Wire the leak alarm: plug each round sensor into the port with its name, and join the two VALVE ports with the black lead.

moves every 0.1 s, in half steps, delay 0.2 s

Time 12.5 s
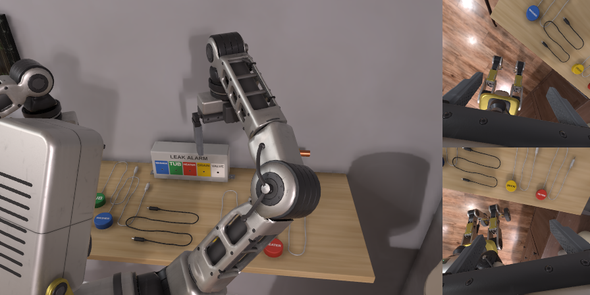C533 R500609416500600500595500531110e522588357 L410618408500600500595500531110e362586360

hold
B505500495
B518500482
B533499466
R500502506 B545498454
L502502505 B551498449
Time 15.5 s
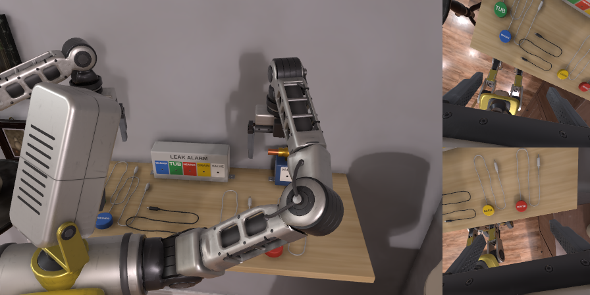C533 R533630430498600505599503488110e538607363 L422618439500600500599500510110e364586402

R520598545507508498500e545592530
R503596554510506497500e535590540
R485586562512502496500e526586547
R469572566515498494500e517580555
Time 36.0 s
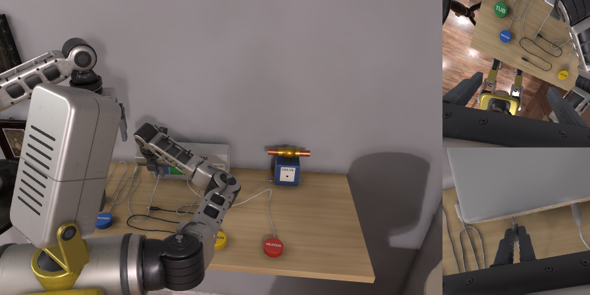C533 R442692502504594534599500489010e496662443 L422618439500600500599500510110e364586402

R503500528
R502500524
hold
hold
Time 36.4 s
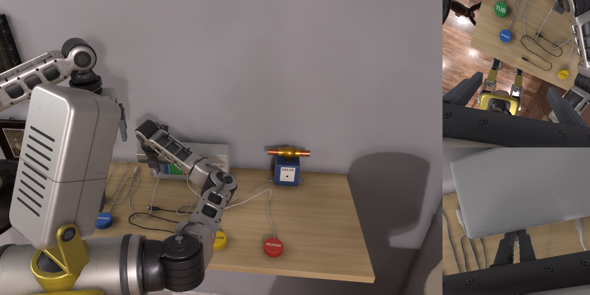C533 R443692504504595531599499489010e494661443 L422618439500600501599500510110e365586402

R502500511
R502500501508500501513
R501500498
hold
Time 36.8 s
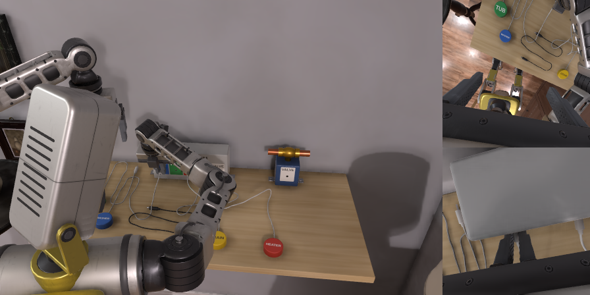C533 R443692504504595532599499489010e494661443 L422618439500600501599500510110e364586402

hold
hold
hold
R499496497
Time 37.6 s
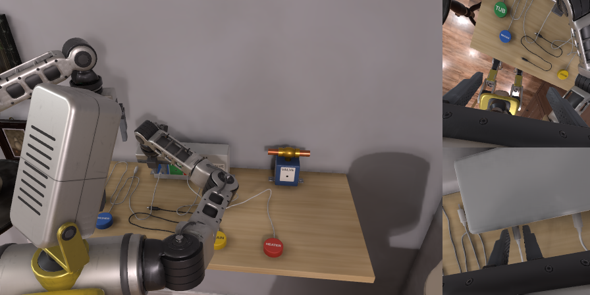C533 R442690503504594534599500489023e495661443 L422618440500600500599500510110e364586402

R406484504500494500500
R408494517500494500500e418474510
R424500542500494500500
R446502564500494500500
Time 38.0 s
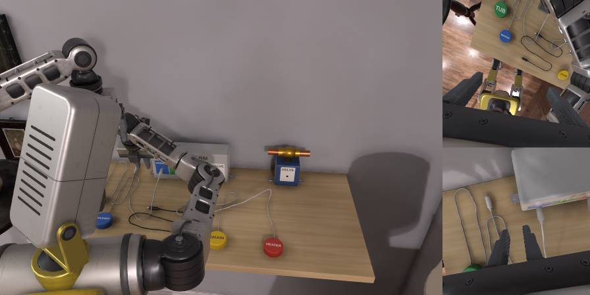C533 R427682499503594534600500492023e483656446 L422618440500600500599500510110e364586402

R475514574500494500500
R499526571502494501500
R508534556
R509532537502496501500
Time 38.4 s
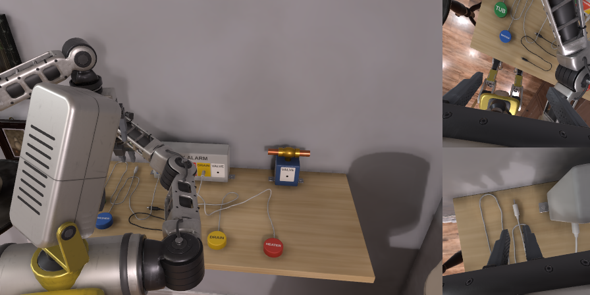C533 R414683511502594534600499497023e465650446 L422618440500600500599500510110e364586402

R504520518
hold
hold
hold
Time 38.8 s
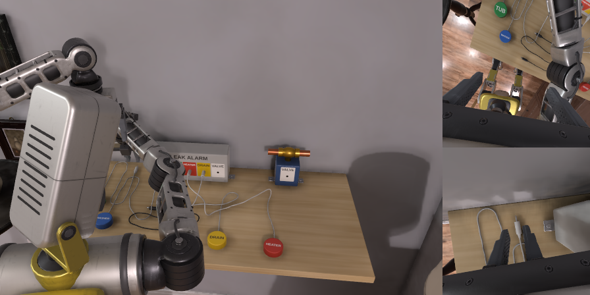C533 R415690520500594534600500500023e459650445 L422618440500600500599500510110e364586402

R501524503500504500500
R501548503500508500500
R500552500
R500542500499504502500
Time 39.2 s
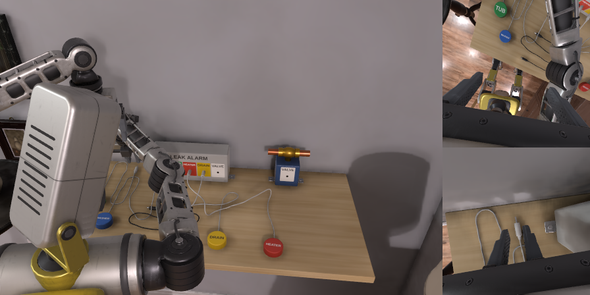C533 R416695520501594534600500497023e459652445 L422618439500600500599500510110e364586402

R502532501
R500522500500500500500
R500512500
R500504500
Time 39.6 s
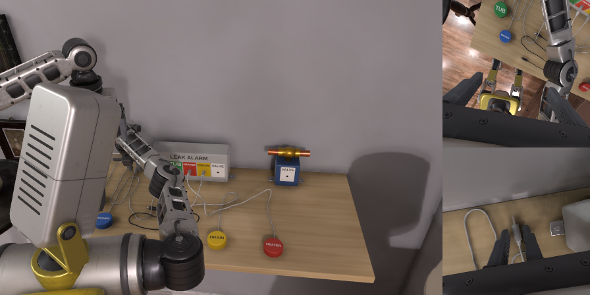C533 R416702520501594534600500495023e459656444 L422618440500600500599500510110e364586402

hold
hold
R500504500500500500477
hold
hold
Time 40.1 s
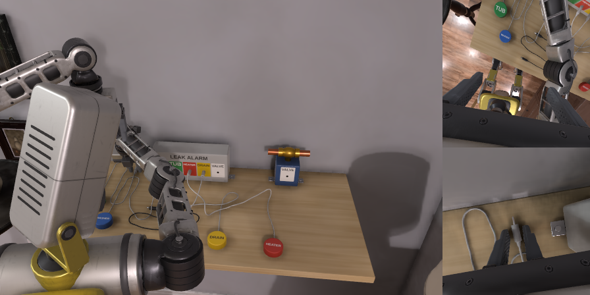C533 R416702520502594534600500495015e459656444 L422618439500600500599500510110e364586402

hold
R504486493
R512458479
R513430462500502500500e554486510
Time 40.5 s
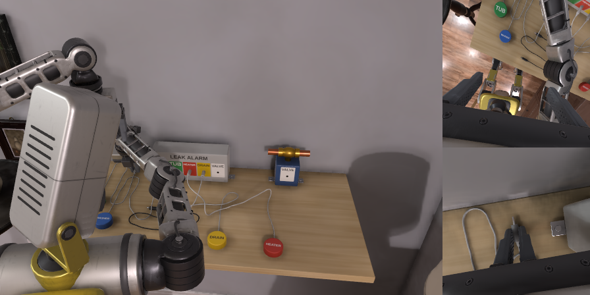C533 R416702520502594534600500495010e459656444 L422618439500600500599500510110e364586402

R514420446e558478509
R520436431498504499500
R532466420
R553488425498504499500
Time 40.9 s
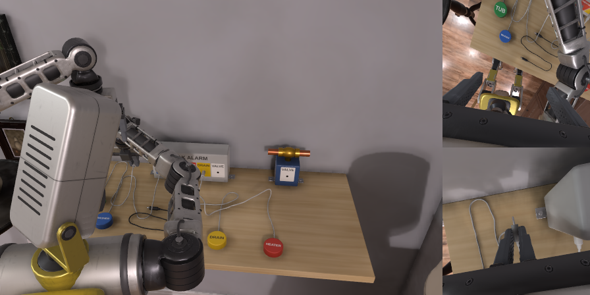C533 R419688510502594535600500494010e470654446 L422618439500600500599500510110e364586402

R580496445498504499500
R597498463497504501500
R605498471497504501500e604496474
R598508481498504499500e597486470
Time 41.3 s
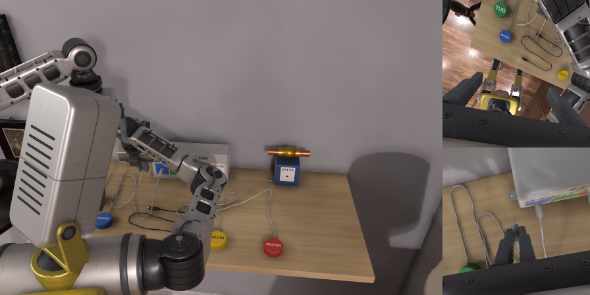C533 R432684496503594535600500491010e487658445 L422618440500600500599500510110e364586402

R582522494
R557534507
R530538517500502500500
R511530517
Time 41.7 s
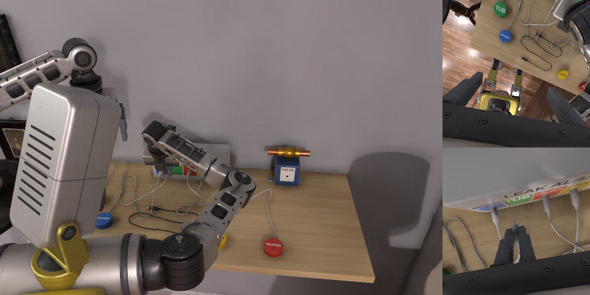C533 R453689494503594534599500489010e509659438 L422618439500600500599500510110e364586402

R501514509
hold
hold
hold
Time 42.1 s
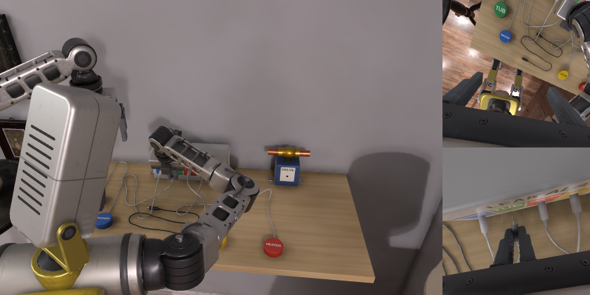C533 R454693496504594534599500488010e509661438 L422618440500600500599500510110e364586402

R500498506
R501498515
R502500520
R502500520
R503500522
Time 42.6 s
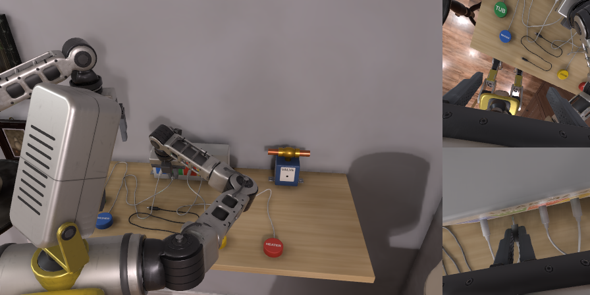C533 R455692498504594534599500488010e508660438 L422618440500600500599500510110e364586402

R504500525
R504500527
R503500528504500499500
R503500522
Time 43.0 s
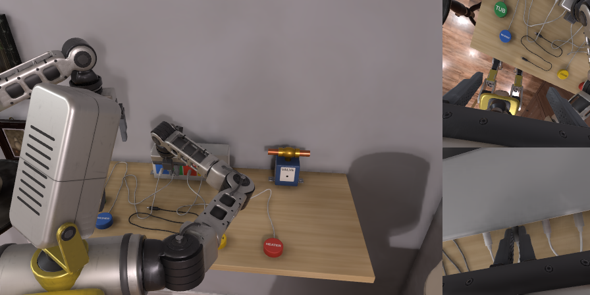C533 R455692503504594532599500489010e506660440 L422618439500600501599500510110e364586402

hold
hold
R502500511
R501500503506500500513
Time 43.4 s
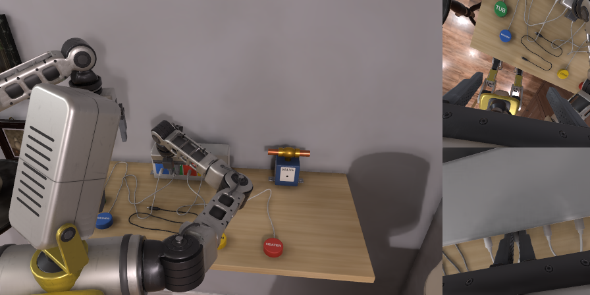C533 R455692503504595532599499489010e505660440 L422618439500600501599500510110e364586402

R500500500
hold
R501500498502500501500
R499496496
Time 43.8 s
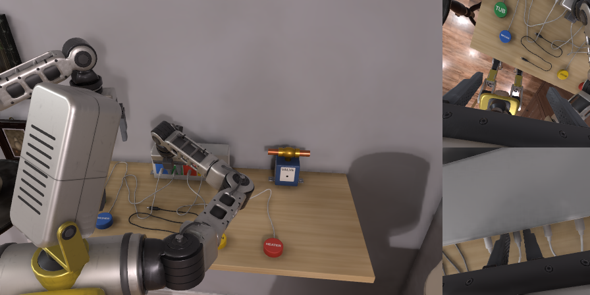C533 R455692503504594534599500489023e506660440 L422618440500600500599500510110e364586402

R496474488500490500500
R491454476500478500500
R485454463500458500500
R480468455500440500500
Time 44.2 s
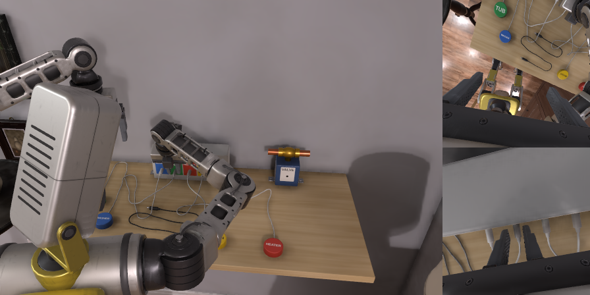C533 R454687500501594534600500497023e508658439 L422618440500600500599500510110e364586402

R475484449500432500500e531496483
R473492444500432500500e529496484
R473496442498432499500
R473500444498432499500
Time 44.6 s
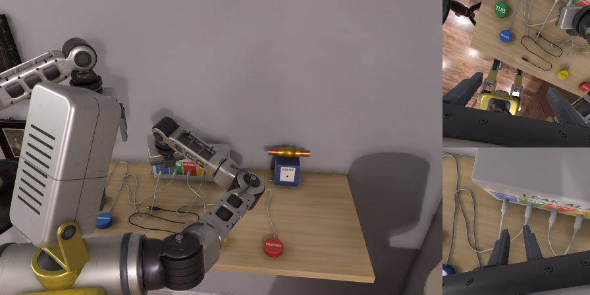C533 R450682490487594532592500538023e513657437 L422618440500600500599500510110e364586402

R473502444500432500500
R473504442500432500500
R475510443498432499500
R478520448498434499500
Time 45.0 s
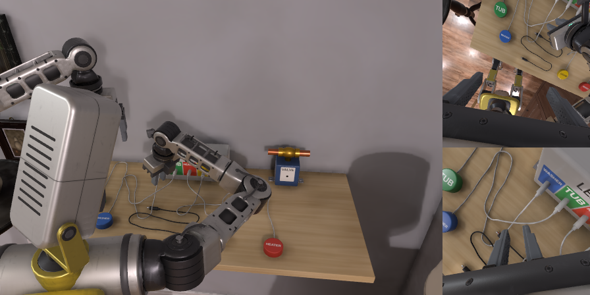C533 R443682476472594520556499583023e517659434 L422618439500600500599500510110e365586402

R485532463499448502500
R494536481499464502500
R498524493500482500500
hold
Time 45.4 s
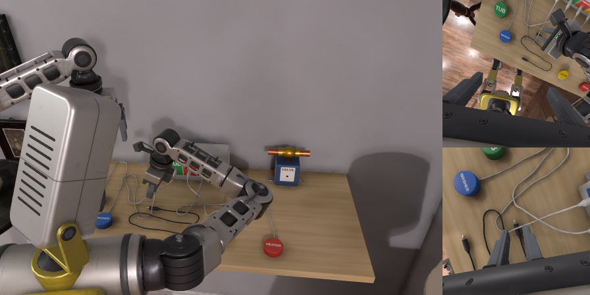C533 R440688468466594508522500598023e518662433 L422618439500600500599500510110e365586402

hold
hold
R513526498500498500494
R524548498500496500500
R522550497
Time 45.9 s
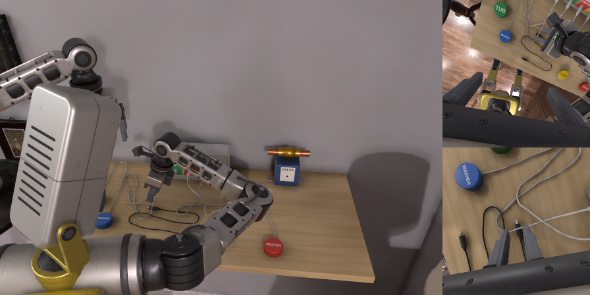C533 R440690468466594506517500599023e519664431 L422618440500600500599500510110e365586402

R511538499
R502526501
R497516501
R491508501
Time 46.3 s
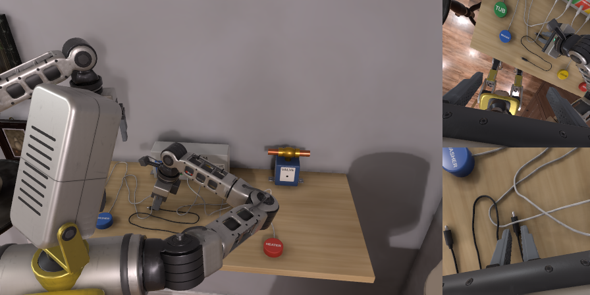C533 R444700467466594505515500599017e522668428 L422618440500600500599500510110e365586402

R485504501
R487506502
R490506503
hold
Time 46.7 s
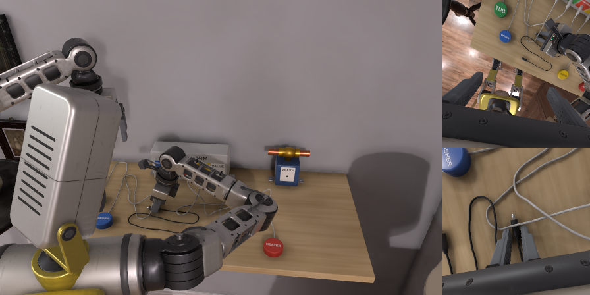C533 R442702467466594505515500599017e521668429 L422618440500600500599500510110e365586402

R496504501
hold
hold
R498504499500500500483
hold
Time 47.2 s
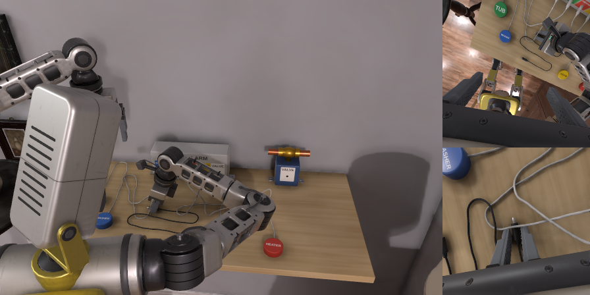C533 R441702468466594505515500599017e520669429 L422618439500600500599500510110e365586402

hold
hold
R511496499
R534484495
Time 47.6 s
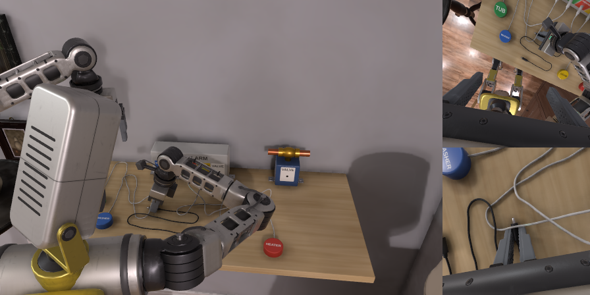C533 R441702468466594505515500599011e520669429 L422618439500600500599500510110e365586402

R544464494500510500500e535474478
R537444496500526500500
R530438504498542499500
R532444511498550499500
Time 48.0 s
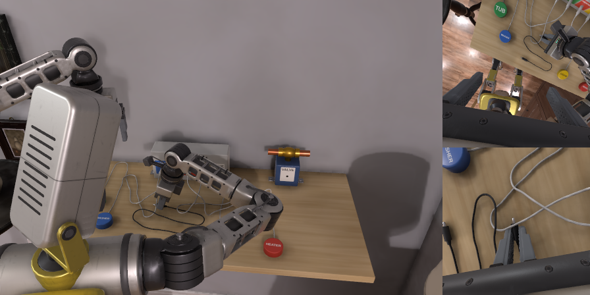C533 R448695467467594509524500597011e525664426 L422618439500600500599500510110e364586402

R540456518500554500500
R551472524500554500500
R558484528500554500500
R561492532500556500500
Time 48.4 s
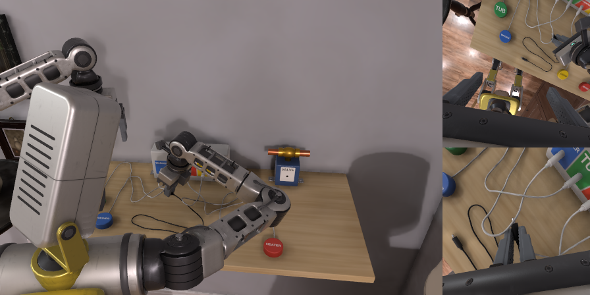C533 R456686470472594519556500583011e528660424 L422618440500600500599500510110e364586402

R561498532500556500500
R561500532500554500500
R561500532501554498500
R562498530501554498500
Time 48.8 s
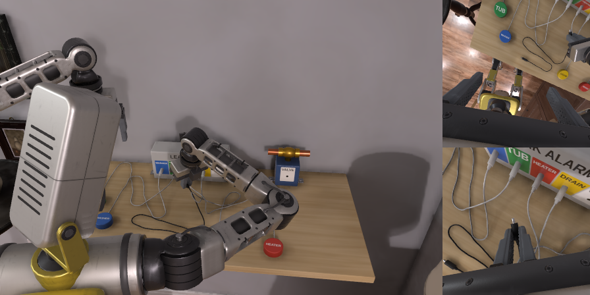C533 R469684477482594529585501552011e532658420 L422618440500600500599500510110e364586402

R560500529500554500500
R559504531500554500500
R554514533500548500500
R546526537500538500500
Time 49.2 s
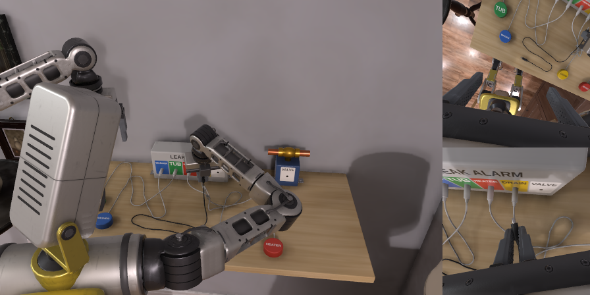C533 R484684484497594534600500508011e534658418 L422618439500600500599500510110e364586402

R533534534501524498500
R517536529e497504503
R506526519
hold
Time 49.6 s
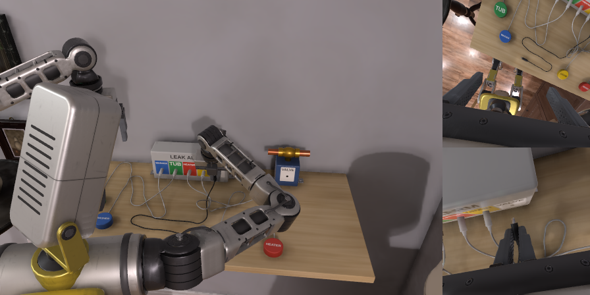C533 R491690491504594534599500489011e533659419 L422618440500600500599500510110e364586402

hold
hold
R502500507
R501500515
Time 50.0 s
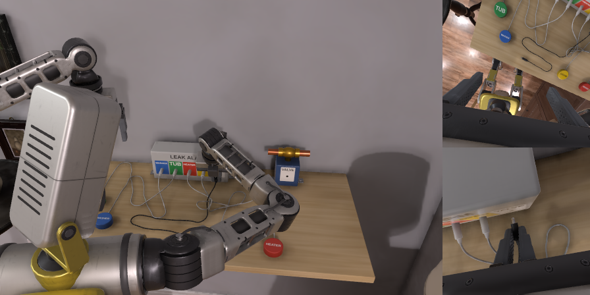C533 R492692493504594534599500489011e533659419 L422618440500600500599500510110e364586402

R502498520
R502500520
R502500520
R502500520
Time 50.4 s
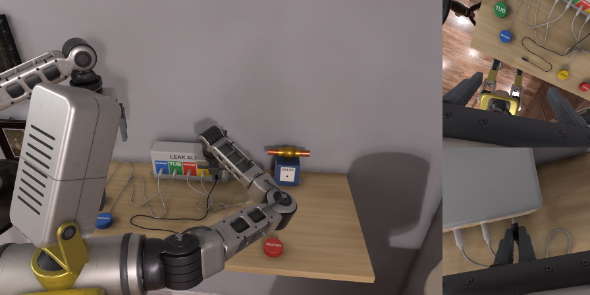C533 R492692496504594534599500489011e531659421 L422618439500600500599500510110e364586402

R502500526
R504500531504500501500
R502500524
hold
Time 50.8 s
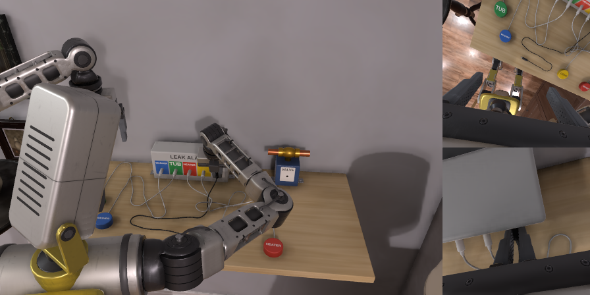C533 R492692498504595531599500490011e529659423 L422618439500600501599500510110e364586402

hold
R502500511508502501500
R499500502508502501512
R500500500
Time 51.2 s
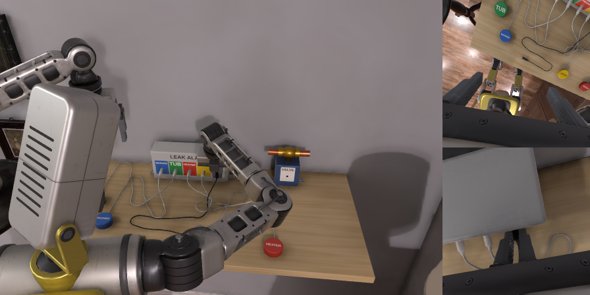C533 R492692498504595531599500489011e529659424 L422618439500600501599500510110e364586402

hold
hold
R498494495
R491470482
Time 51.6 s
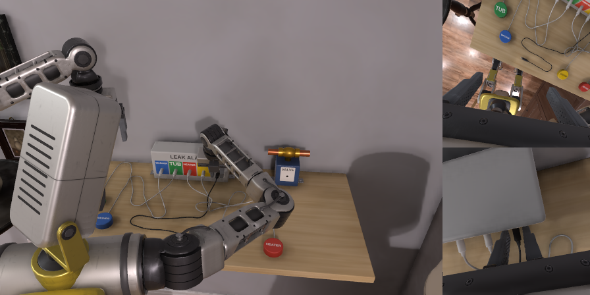C533 R492692498503594534599500489023e530660422 L422618440500600500599500510110e364586402

R480444466500496500500
R457450445500478500500
R439472432500458500500
R432490428498448499500
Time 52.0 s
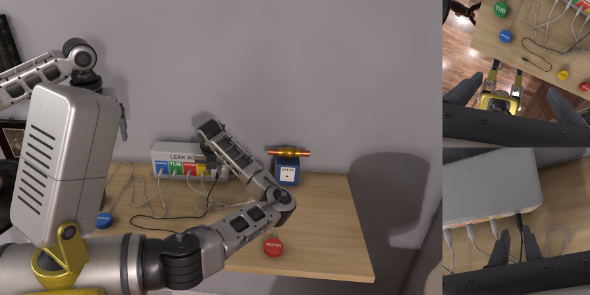C533 R489684493502594535600500492023e531658422 L422618440500600500599500510110e364586402

R428498427498442499500
R426502426498442499500
R425500423499442502500e501498498
R425500423499442502500e497498503
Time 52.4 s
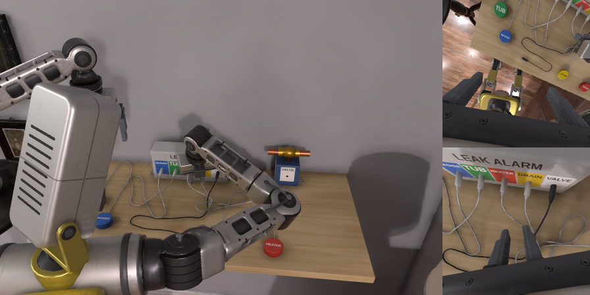C533 R474682477489594533595500532023e533657419 L422618440500600500599500510110e364586402

R427500424500442500500e490502511
R426500426498442499500e485504520
R428500427497442501500
R427500424499442502500
